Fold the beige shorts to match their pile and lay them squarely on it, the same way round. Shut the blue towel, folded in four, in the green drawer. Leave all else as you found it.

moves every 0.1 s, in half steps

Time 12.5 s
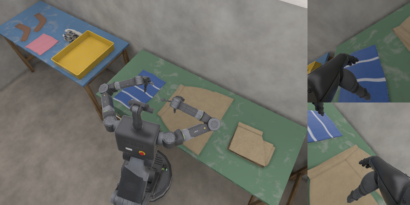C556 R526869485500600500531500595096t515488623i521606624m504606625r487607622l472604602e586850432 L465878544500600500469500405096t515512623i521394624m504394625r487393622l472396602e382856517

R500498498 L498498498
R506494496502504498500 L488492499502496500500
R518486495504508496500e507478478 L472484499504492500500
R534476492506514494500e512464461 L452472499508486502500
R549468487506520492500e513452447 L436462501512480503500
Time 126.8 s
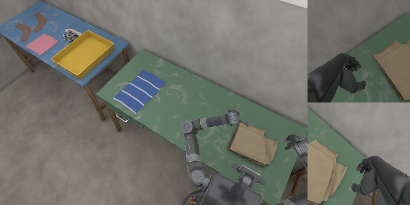C556 R702847389499600502550499587041t515518625i521575625m504575625r488575621l472578609e725846314 L622848435501600500450500413042t515482624i521425625m504425625r488424621l472423609e545844421

R495466438498498496500e513450439 L460468462502502502500e454454490
R497474446e509460446 L464474468e461458488
R496476456e504466454 L471476472502500500500e467464488
R498484470e501480472 L481484481e478474491
Le492488496
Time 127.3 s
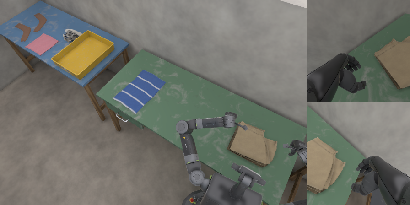C556 R702842378501600502549498587041t515518625i521575625m504575625r488575621l472578609e727837301 L615842428501600502450502414042t515482624i521425625m504425625r488424621l472423609e535835419

R498500498
hold
hold
hold
L498498498
R498498500
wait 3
B500501500
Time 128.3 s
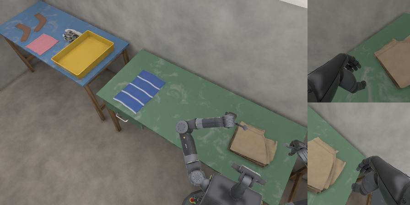C556 R701842379500600501549499587041t515518625i521575625m504575625r488575621l472578609e727837302 L615842429501600501450501414042t515482624i521425625m504425625r488424621l472423609e535835418

B500504500
B500508499
B500513499
B500518499
B500523499
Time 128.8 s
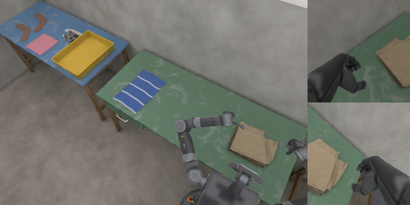C556 R697842381500600502549499587041t515518625i521575625m504575625r488575621l472578609e722837304 L611842431500600501449501414042t515482624i521425625m504425625r488424621l472423609e531835421

B500527498
B500531498
B501535498
B501539498
B501543497
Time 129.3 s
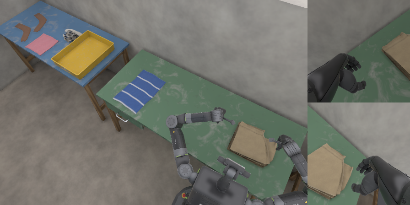C556 R683842389500600502550499587041t515518625i521575625m504575625r488575621l472578609e707837311 L597842439501600501449501414042t515482624i521425625m504425625r488424621l472423609e517835430

B500547497
B500550497
B500553497
B501557496
B501560496
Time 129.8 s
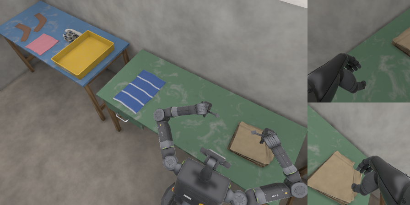C556 R660842401500600502551498586041t515518625i521575625m504575625r488575621l472578609e683837323 L574842453501600501448501415042t515482624i521425625m504425625r488424621l472423609e494835444

B501563496
B501564496
B501567496
B500570496
B500571495
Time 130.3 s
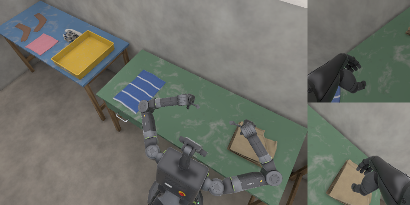C556 R631842417500600501552499585041t515518625i521575625m504575625r488575621l472578609e653837339 L546842471501600501447501416042t515482624i521425625m504425625r488424621l472423609e466835463

B501573495
B501574495
B501575495
B501574495
B501576496
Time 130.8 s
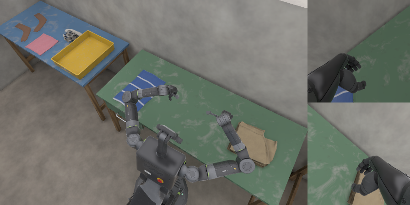C556 R602842434500600501553499585041t515518625i521575625m504575625r488575621l472578609e619837358 L518842489501600501445501416042t515482624i521425625m504425625r488424621l472423609e434835485

B501576496
B501576495
B501575495
B501574495
B500574495
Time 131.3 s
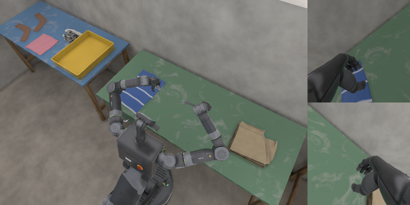C556 R566842456500600501555499583041t515518625i521575625m504575625r488575621l472578609e585837378 L483842512501600501443501418042t515482624i521425625m504425625r488424621l472423609e403835508

B500571496
B501570496
B501569496
B501567495
B501565496
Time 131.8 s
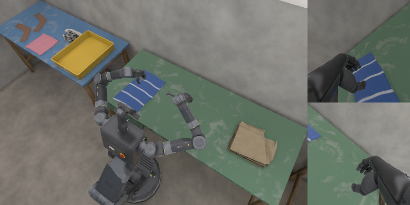C556 R535842475501600501556499583041t515518625i521575625m504575625r488575621l472578609e554837396 L454842533501600501442501418042t515482624i521425625m504425625r488424621l472423609e373835530

B500561496
B500559496
B501556496
B501552497
B500549497
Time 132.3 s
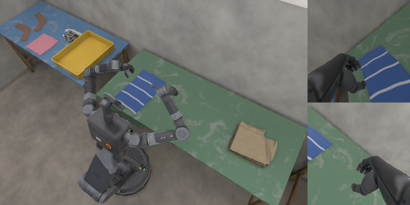C556 R511842491501600501558499582041t515518625i521575625m504575625r488575621l472578609e528837412 L430842550501600501441501419042t515482624i521425625m504425625r488424621l472423609e350835548

B500545497
B501542497
B501538498
B500533498
B500529498
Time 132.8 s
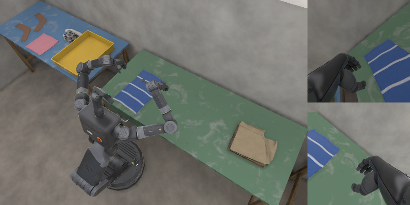C556 R494842503501600501558499581041t515518625i521575625m504575625r488575621l472578609e511837423 L413843562501600501440501420042t515482624i521425625m504425625r488424621l472423609e333835561

B500525498
B500521499
B500516499
B500511500
B500507500
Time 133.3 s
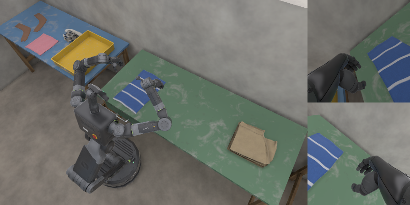C556 R486842508501600501559499581041t515518625i521575625m504575625r488575621l472578609e502837429 L406842568501600501440501420042t515482624i521425625m504425625r488424621l472423609e325835567

hold
hold
hold
R503512516t500498500i500502500m500502500r500502500l500501500 L513512511t500502500i500498500m500498500r500498500l500498500e502500500
R504526538 L527526523500502500500e500498500
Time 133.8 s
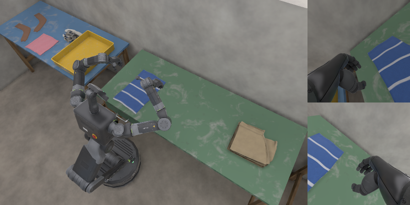C556 R485842509501600502559498581042t515518625i521575625m504576625r488576621l472578609e501837429 L406843569501600501440501420042t515482624i521425625m504424625r488424621l472423609e325835568

R507538554498498502500 L538538534498504500500e510502501
R511540561l500501500 L542540536498504500500
R511542565500498502500 L544542538498504500500
R510548569500498502500 L548548543498504500500
R512550571500498502500 L552550547498504500500
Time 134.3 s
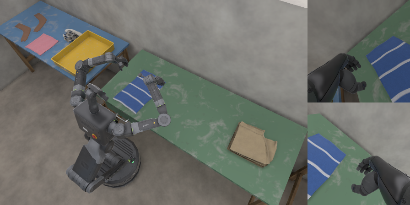C556 R488852523499600500558501582045t515517625i521577625m504577625r487577621l472579609e501841439 L415852577500600499438499422045t515483624i521423625m504423625r488422621l472421609e330838568

R512550573 L552550547498504500500
R512550573500498502500 L552550545
R510550575 L552550545500504498500
R512552575500496502500 L554552547500506498500
R512550575 L554552547498506500500
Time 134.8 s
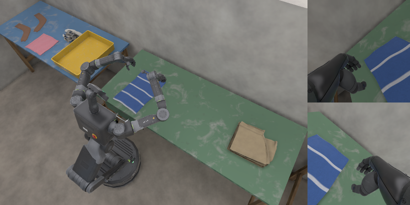C556 R491866543497600499556503583045t515517625i521577625m504577625r487577621l472579609e497846452 L430866590500600497434498425045t515483624i521423625m504423625r488422621l472421609e339844569

R512550575e479514551 L554550547498504500500
R512550575502498500500 L554550547498504500500
R512550575500498502500 L554550547
R512552575500498502500 L554552547500504500500
R512552573500498502500 L552552545500504498500
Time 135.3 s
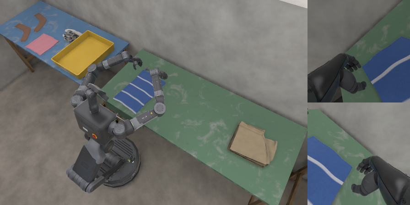C556 R494879562495600497554505584045t515517625i521577625m504577625r487577621l472579609e491850466 L443879602499600495432495427045t515483624i521423625m504423625r488422621l472421609e353850566

R514554569 L550554543498504498500
R515554563502498500500 L544554540498504498500
R513554555502498500500 L540552536
R514554545 L532552530
R512550535 L525548525502500500500
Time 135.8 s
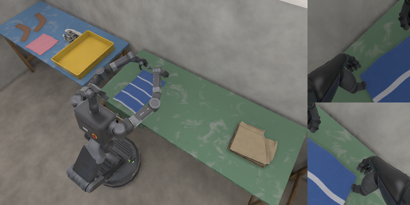C556 R498893577494600497552506585045t515517625i521577625m504577625r487577621l472579609e480855480 L454893612499600493430494429046t515483624i521423625m504423625r488422621l472421609e369854560

R511546527 L517546521
R509540518 L513540515
R505532510 L508534506
R502528502 L502526502
R500524498 L498522498
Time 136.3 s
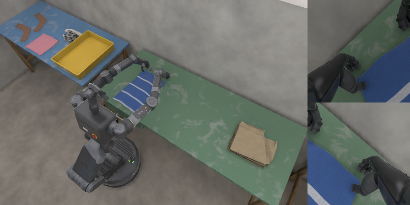C556 R500903581494600497552505585045t515517625i521577625m504577625r487577621l472579609e475858484 L457903616499600494430495429046t515483624i521423625m504423625r488422621l472421609e378856554

R498522498 L498520498
R498520500 L498522498
R498520498 L498520498
R500512498 L498512498
R500504498
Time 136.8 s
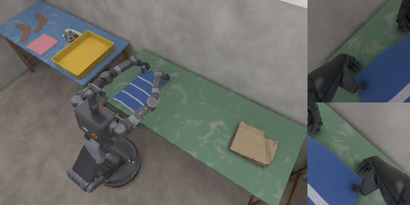C556 R500908581494600498552505585045t515517625i521577625m504577625r487577621l472579609e475861484 L457907616499600494430495429046t515484624i521423625m504423625r488422621l472421609e378859554

Lm500500501
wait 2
R496502496498500502500t500506500i500495500m500496500r500495500l500496500 L496504496498500502500t500495500i500504500m500505500r500504500l500506500
R496502494496500502500 L494504496
R494502492l500496500 L492504494496500502500t500495500i500504500r500504500
R494502492496500502500t500505500i500496500m500496501r500496500l500495500 L490504493496500502500t500495500i500504500m500504500r500504500l500505500
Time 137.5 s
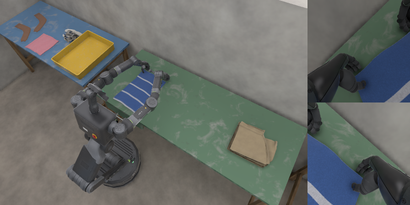C556 R500908581494600497552506585038t515520625i521573625m504574625r488573621l472576609e475861484 L457908615498600494429495429039t515481624i521426625m504427625r488426621l472426609e378859554

R494502492t500505500i500496500m500496501r500496500l500495500 L490504491496500504500i500504500m500504500r500504500l500505500
R494502492t500505500i500496500m500496501r500496500l500495500 L492504492t500496500i500504500m500504501r500504500l500505500
R494502492496500504500t500505500i500496500m500495500r500496500l500495500 L492504492496500504500t499496500i500504500m500504501r500504500l500505500
R496502492t500505500i500496500m500495500r500496500l500495500 L492504494496500504500t500496500i500504500m500504500r500504500l500505500
R494502492496500504500t500505500i500496500m500495500r500496500l500495500 L492504494496500504500t500496500i500504500m500505500r500504500l501505500
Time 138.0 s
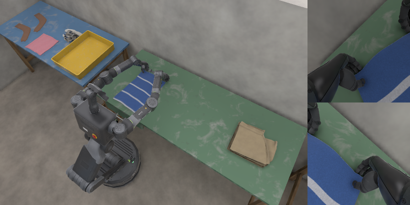C556 R499908579492600494552509585024t515528625i521567625m504567625r488567621l472568609e475861484 L456907614497600491430491430026t515474624i521432625m504433625r488432621l472434609e377859555

R494502492496500504500t500505499i500495500m500496500r500496500l501494500 L492504492496500504500t500495500i500504500m500505500r500504500l501505500
R494502492t500506499i500495500m500496500r500496500l501494500 L490504491496500504500t500495500i500505500m500505500r500504500l500505500
R494502492496502502500t500505500i500495500m500496500r500496500l500494500 L490504491t500496500i500505500m500505500r500504500l500505500
R494502492i500495500m500496500r500496500l500495500e506494496 L490504493498500504500t500495500i500505500m500505500r500504500l500505500
R496502492t500504500i500495500m500496500r500496500l500494500e506494494 L492504494t500495500i500505500m500505500r500504500l500505500
